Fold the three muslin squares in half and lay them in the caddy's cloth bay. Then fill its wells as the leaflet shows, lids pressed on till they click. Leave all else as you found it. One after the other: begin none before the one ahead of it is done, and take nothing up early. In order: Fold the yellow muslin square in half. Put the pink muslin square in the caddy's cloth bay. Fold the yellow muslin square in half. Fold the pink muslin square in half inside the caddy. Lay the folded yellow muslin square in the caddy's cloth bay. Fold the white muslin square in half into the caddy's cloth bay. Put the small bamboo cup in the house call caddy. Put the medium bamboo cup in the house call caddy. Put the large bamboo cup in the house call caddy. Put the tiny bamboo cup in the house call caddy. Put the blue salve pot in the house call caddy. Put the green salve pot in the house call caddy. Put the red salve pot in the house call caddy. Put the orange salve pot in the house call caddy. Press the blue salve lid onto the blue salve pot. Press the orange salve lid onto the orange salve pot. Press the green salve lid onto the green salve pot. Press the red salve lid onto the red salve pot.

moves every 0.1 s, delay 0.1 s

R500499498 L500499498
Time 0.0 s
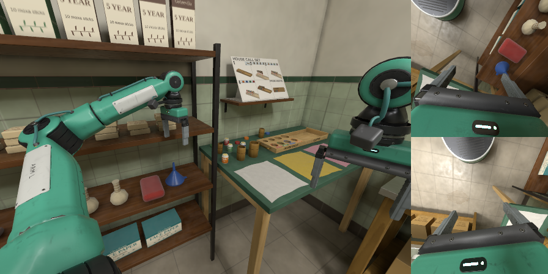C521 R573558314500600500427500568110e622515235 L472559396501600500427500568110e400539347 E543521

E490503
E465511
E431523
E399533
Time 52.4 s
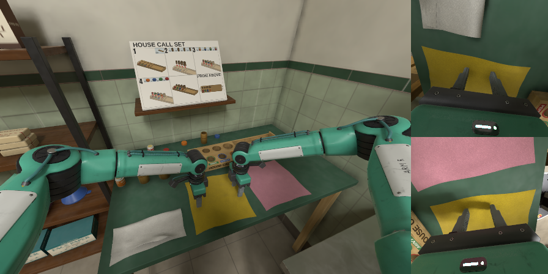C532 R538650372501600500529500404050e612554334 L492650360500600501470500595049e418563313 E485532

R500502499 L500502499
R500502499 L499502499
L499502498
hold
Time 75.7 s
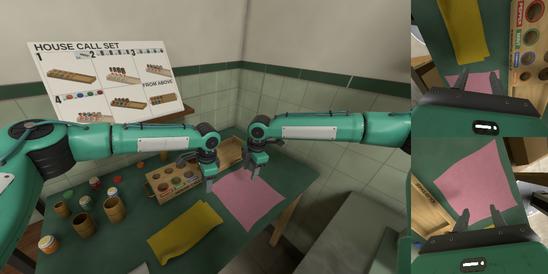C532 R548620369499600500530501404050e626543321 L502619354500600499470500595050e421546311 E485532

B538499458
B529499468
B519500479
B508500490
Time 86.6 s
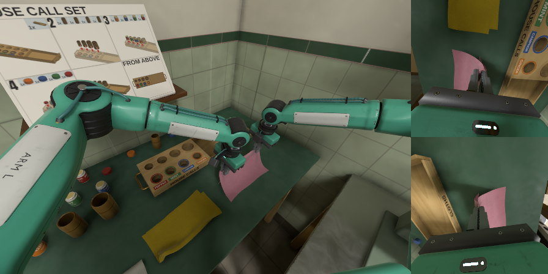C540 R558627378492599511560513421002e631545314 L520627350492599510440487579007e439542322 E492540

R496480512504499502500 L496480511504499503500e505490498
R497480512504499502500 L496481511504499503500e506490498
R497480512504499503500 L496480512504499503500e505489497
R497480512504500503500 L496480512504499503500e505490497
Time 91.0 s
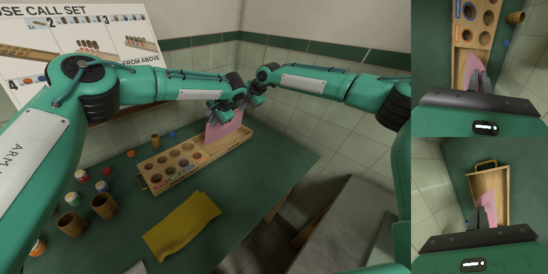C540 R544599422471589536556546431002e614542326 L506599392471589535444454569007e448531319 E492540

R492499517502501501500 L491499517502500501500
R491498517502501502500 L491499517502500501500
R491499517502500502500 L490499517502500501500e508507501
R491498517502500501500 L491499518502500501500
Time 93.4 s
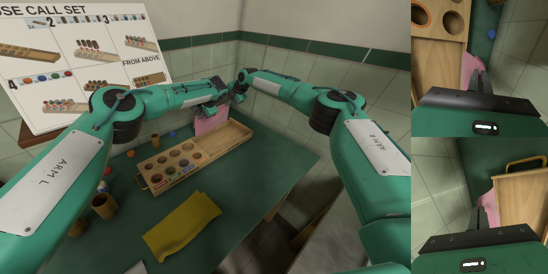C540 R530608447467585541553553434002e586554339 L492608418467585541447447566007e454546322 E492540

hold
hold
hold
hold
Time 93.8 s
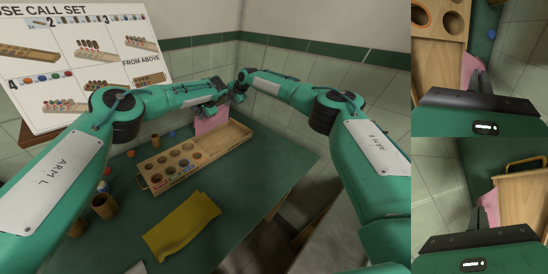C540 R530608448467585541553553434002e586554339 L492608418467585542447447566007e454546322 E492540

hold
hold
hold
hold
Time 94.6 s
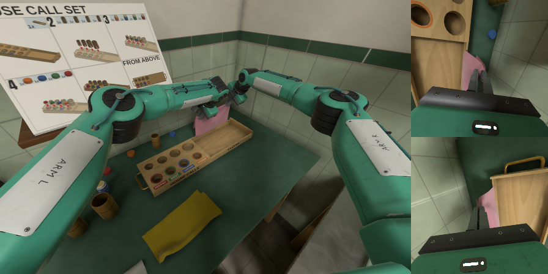C540 R531608446468585541553553434002e588554338 L493608417467585542447447566007e454546322 E492540

R504499492e505500498 L503499492
R504500492e505500498 L503501492
R503502494 L502503494
R502504496 L502504495
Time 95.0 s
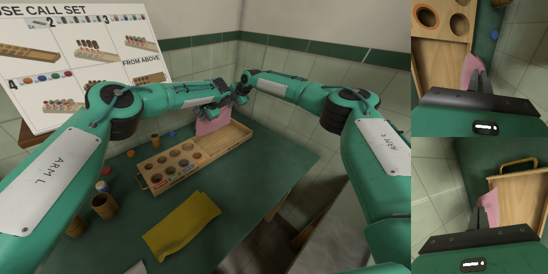C540 R533608444467585542553553434002e592552337 L495608414467585542447447566007e454544321 E492540

R501506496 L501506496
R501506496 L501507496
R501506496 L500506496
R501506495 L501506495
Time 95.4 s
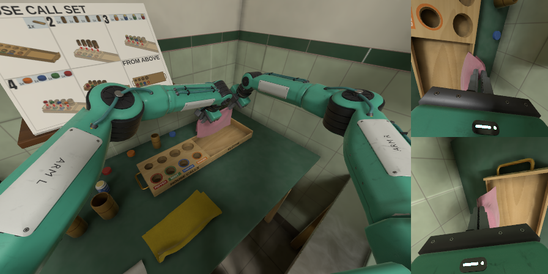C540 R534611443468585542553553434002e594553336 L496611413467585542447447566007e454545321 E492540

R503507493 L502507493499499499500
R505508492499500500500 L504509491
R506509491498500499500 L506510490498500499500
R506509490 L506510490
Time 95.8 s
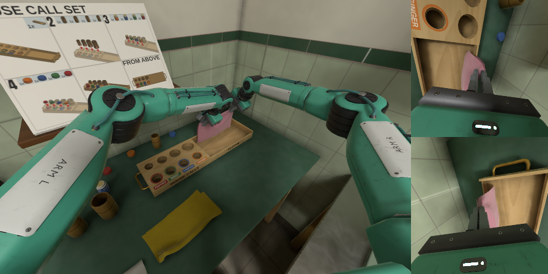C540 R536614441467585541553552433002e597554336 L497614411467585540446448566007e454546322 E492540

R506510490499500498500 L505510490498500498500
R506510490499500498500 L505510490
R505509490498500499500 L505510490499500498500
R506510490498500499500 L505510490499500499500
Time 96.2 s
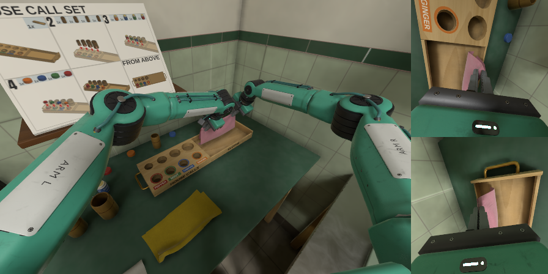C540 R538619437469587539554550432002e600555335 L500619408469587538445451568007e453548322 E492540

R507510491 L505509491498500499500
R506510491499500498500 L506509490498500499500
R506509490498500498500e501502500 L506509490e505505499
R505509490e501501500 L505510490499500499500e504505499
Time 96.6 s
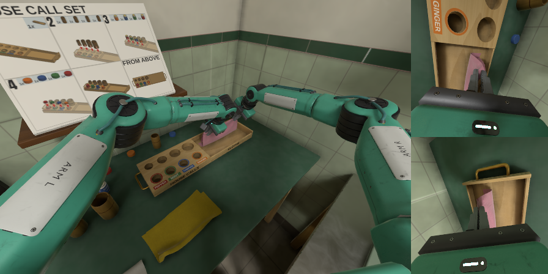C540 R541624434471588537555547431002e603557333 L503624404470588536445453569007e454550322 E492540

R505509490499500499500 L505510490498500498500e504507500
R506510490499500499500 L506510490
R506509491498500499500 L506509491499500499500
R506510491498500498500 L506510490499500499500
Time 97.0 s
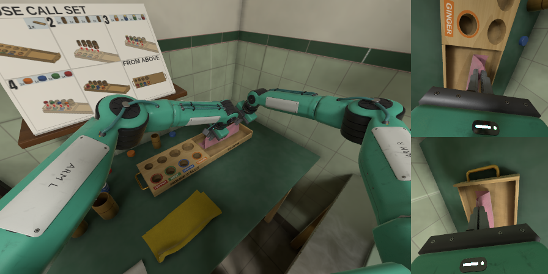C540 R544628430472589535556545430002e606557332 L506628401472590535444456570007e455551322 E492540

R506510491 L505510490498500498500
R506509491499500499500 L505509490
R506509490499500499500 L505509490499500499500
R505509491498500498500 L506510491498500499500
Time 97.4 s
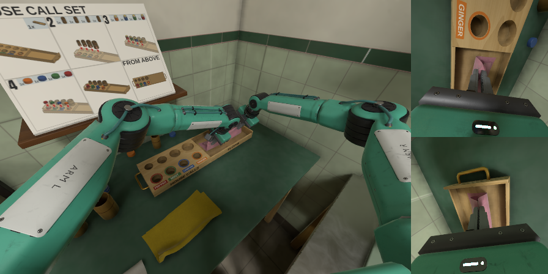C540 R547633427474591533557542429002e608558331 L509633398474591533443458571007e455554322 E492540

R504508493 L503508493498500499500
R502506496498500499500 L501506496498500498500
R501505497498500498500 L500505497
R500504497 L500505497498500499500
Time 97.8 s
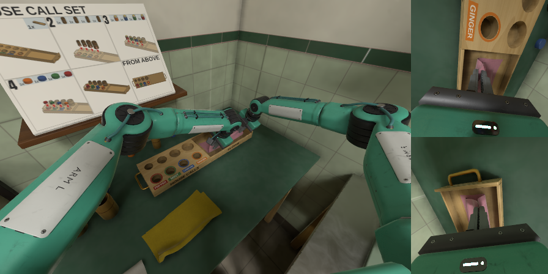C540 R549637425475592531557539428002e609559331 L511637395475592530442461572007e455556323 E492540

R500503497499500499500 L500503497499500499500
L499500498
R499498499
hold
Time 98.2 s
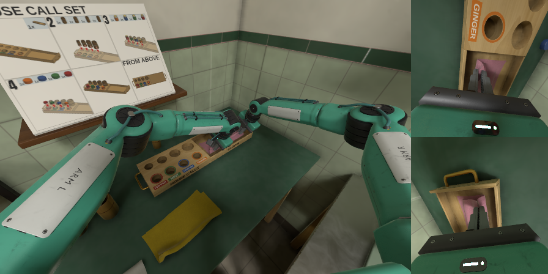C540 R549639424477593529558537427002e608560331 L511639395477593529442463572007e455557323 E492540

hold
hold
R499499499500500500519 L499499499500500500513
hold
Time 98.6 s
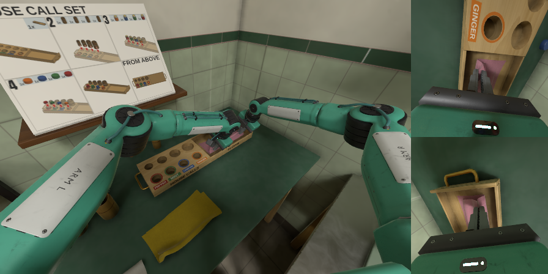C540 R549639424477593529558537428002e608560331 L511639395477593529442463572013e455557323 E492540

hold
hold
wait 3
R501493497 L500493497
R502487495 L502488495
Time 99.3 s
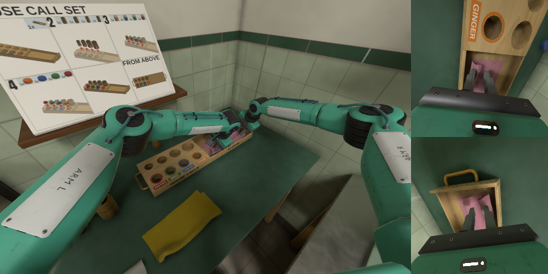C540 R549639424477593529558537427021e608560331 L511639395477593529442463572020e455558323 E492540

R503484495e502492499 L502484495
R502485494 L502485494
R502485495 L502486495
R502485494500500499519 L502485494500500500519e503491499
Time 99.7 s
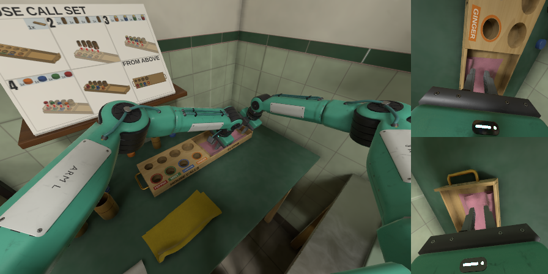C540 R550634423477593529558537428021e610557330 L512634393477593529442463572020e454554323 E492540

R502479488499500498500 L502479488498500499500
R502472481497500497500 L502472480497500497500
R502468476496500497500 L501469476496500496500
R501468476495500497500e506480493 L500469476495500497500
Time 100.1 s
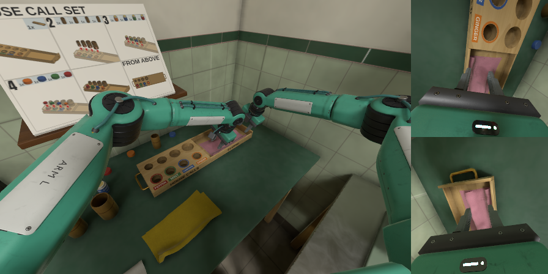C540 R551626418479594527559535427040e614552327 L513626389479594527441465573039e451548322 E492540

R502469477495500496500 L501470477495500497500e490483498
R502472479496500496500 L502471479496500497500e491482497
R501482486497500498500 L501481486
R500493493 L500493494499500499500
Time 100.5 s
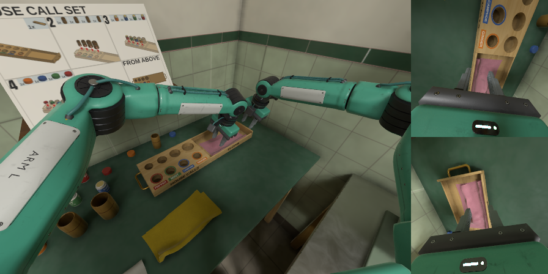C540 R552613409484596522560527425040e617543324 L514613380483596521440473575039e445539321 E492540

hold
hold
hold
hold
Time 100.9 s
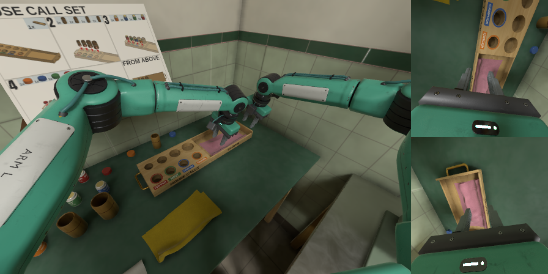C540 R553612408484597520560526424040e618542323 L514612379484597520439474575039e445538321 E492540

R499497498 L499498498
hold
hold
hold
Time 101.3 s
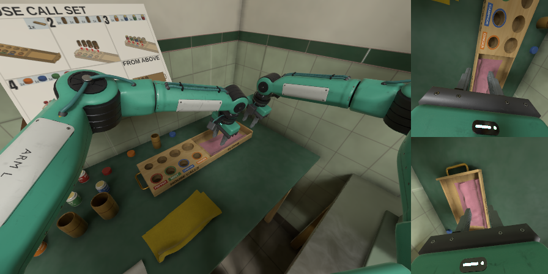C540 R552611408484597520560526424040e618542323 L515611378484597521439474575039e445538321 E492540

R500500480499503499505 L498500485498504499505
R500501461497507498500 L497501472496507498500
R501501452496509498500 L496501465496508498500
R501501453496508498500 L497501466496508498500e485499500
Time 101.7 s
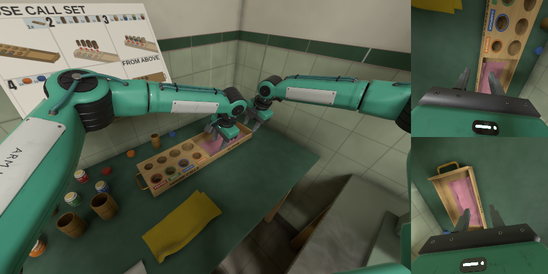C540 R553612398487597519556523420045e622541320 L514612371487597518444478580044e441537321 E492540

R501502454495508498500e514495487 L497502467496509498500e485497499
R501503454495508498500e512495488 L497503467495509498500
R500502453495509498500e512496488 L497503466495508498500
R501502453495509498500e512498488 L497502467496508498500
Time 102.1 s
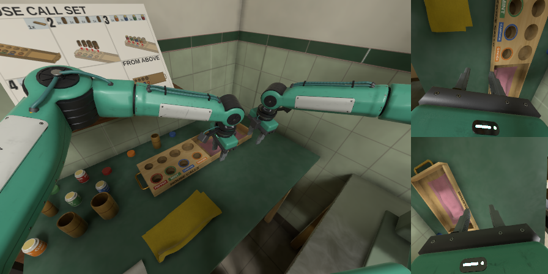C540 R554613379492599514546516413045e629539314 L513613358491599514454484587044e434536321 E492540

R501502454495508498500e511499489 L497501466496509498500
R501502453495508498500e511500489 L497502466495509498500
R500501453496509498500e510499489 L497502466495508498500
R501502453496509498500e510500489 L497502467496508498500
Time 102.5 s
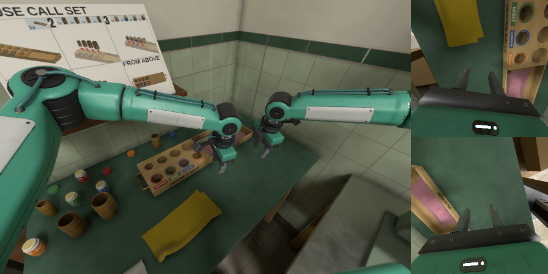C540 R555614360496600509535510407045e634538309 L513615344496600509465491593044e428536320 E492540

R501502454495508498500e509501490 L497502467496509498500
R501502454495508498500e508502491 L497502466495509498500
R500502454495508498500e509501491 L496502467495508499500
R500502457496508499500e506500492 L497502469496507499500
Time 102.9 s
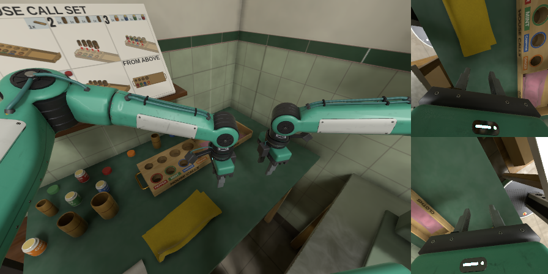C540 R556615341499600503523503403045e639538304 L512615330499600503477497597044e424536320 E492540

R500501472497505499500e504501496 L498501480498505499500
hold
R499499499 L499499499
hold
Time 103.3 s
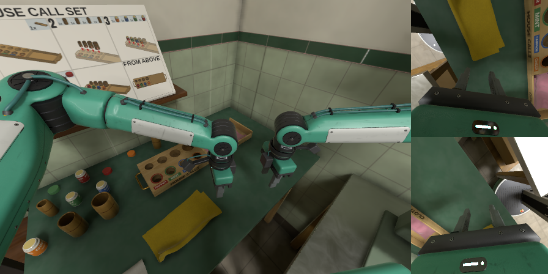C540 R556616332501600500517500401045e641539302 L512616324500600500483500599044e422537320 E492540

hold
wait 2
R499500499
hold
hold
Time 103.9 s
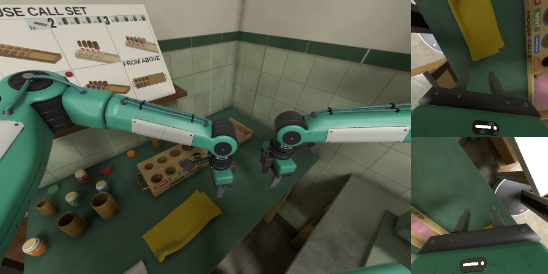C540 R556616332501600500517500402045e641539302 L512616324500600500483500599044e422537320 E492540

hold
B499500503
B495500514
B490499529
B485498544
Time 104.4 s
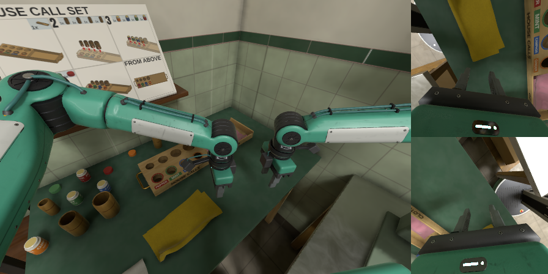C540 R556617332500600500517500402045e640539301 L511617324500600500483500598044e422537320 E492540

B482497556
B479497565
B476496571
B475496574
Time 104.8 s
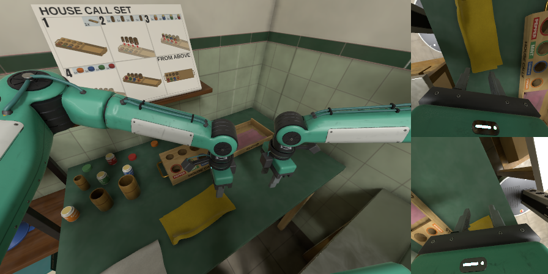C540 R556616332501600500517500402045e641539302 L511616324500600500483500598044e422537320 E492540

B476496574
B478497570
B480497561
B483497551
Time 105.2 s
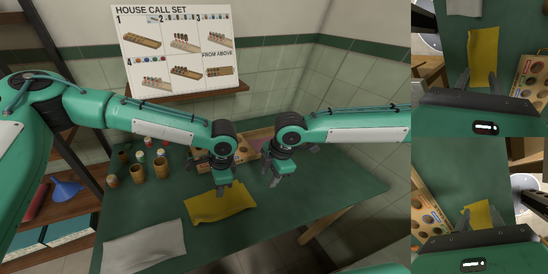C540 R556616332501600500517500402045e641539302 L512616324500600500483500599044e422537320 E492540

B488498538
B493499522
hold
hold
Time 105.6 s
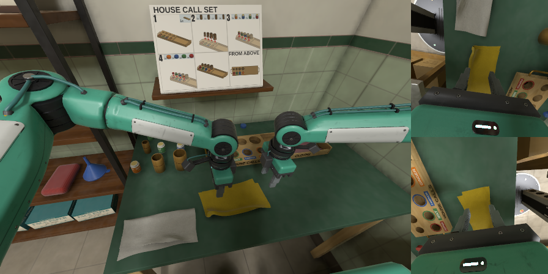C540 R556616332501600500517500402045e641539302 L512616324500600500483500599044e422537321 E492540

hold
hold
hold
R500512493 L498513494
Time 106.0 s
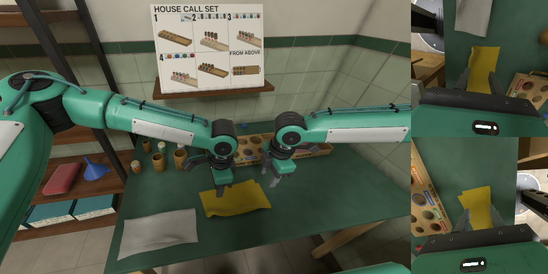C540 R556617332501600500517500402045e640539302 L512617324500600500483500598044e422537320 E492540

R501527489 L497527490
R501534487 L497534488
R501533487 L497533489
R501532486e503523502 L497532489e504517504
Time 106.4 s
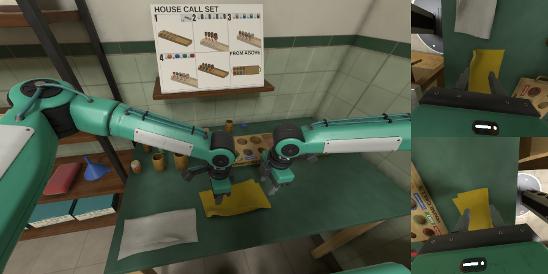C540 R556626329501600500517500402045e641543303 L511626321500600500483500599044e423542321 E492540

R501529486 L497530489e505515503
R501518491 L498519492
R500506497
L499499499500499500500
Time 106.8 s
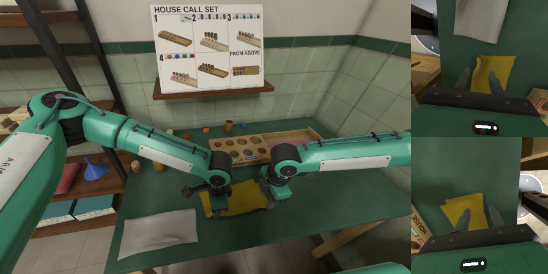C540 R557638324501600500517500402045e641551304 L510638317500600500483500599044e424549322 E492540

hold
hold
R499499499
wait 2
L499500500
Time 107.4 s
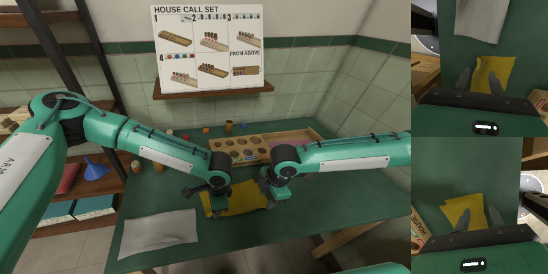C540 R557638324501600500517500402045e641551304 L510638317500600500482500598044e424549323 E492540

hold
hold
hold
R493509497500499501496 L499509499500500500496
R488517496 L499517499
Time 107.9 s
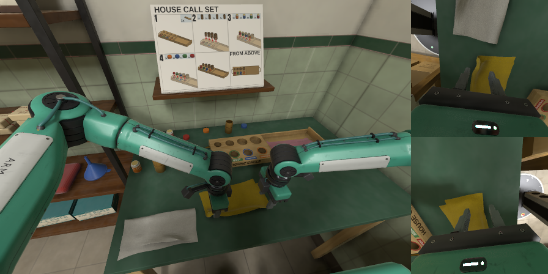C540 R557638324501600500517500402045e641551304 L510638318500600500482500598044e424549323 E492540

R490517497500500500500 L499517499
R496510499 L499510499
R499507498 L499507498
R500506498 L500506498
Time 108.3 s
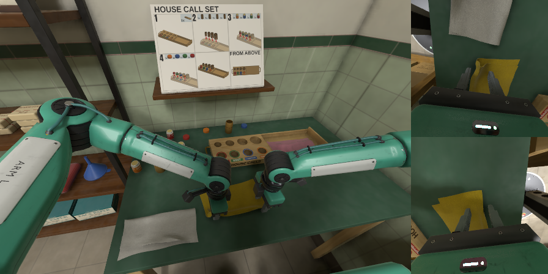C540 R554644323500600500518500402041e638553308 L510645318500600500482500598040e425553323 E492540

R500507499 L500506499
R499507499 L499506500
R499504499
L499501499
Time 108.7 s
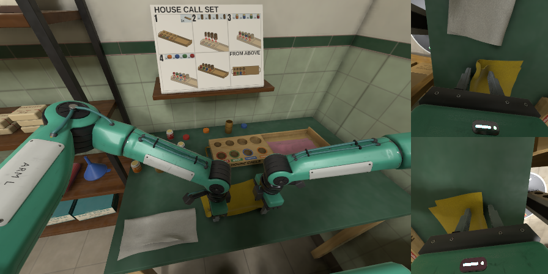C540 R554648323500600500518500402041e637555309 L510647318500600500482500598040e426555323 E492540

hold
hold
R499499499500500500493 L500499499500500500494
hold
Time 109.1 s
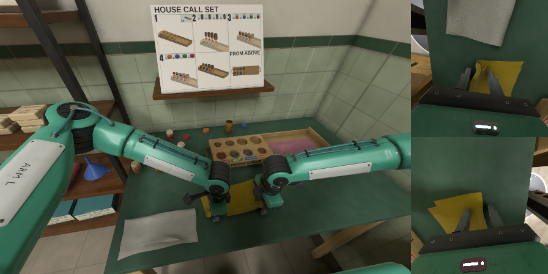C540 R554648323500600500518500402041e637555309 L510648318500600500482500598040e426555323 E492540

hold
hold
R500499499501500500493 L499499498500500499493
hold
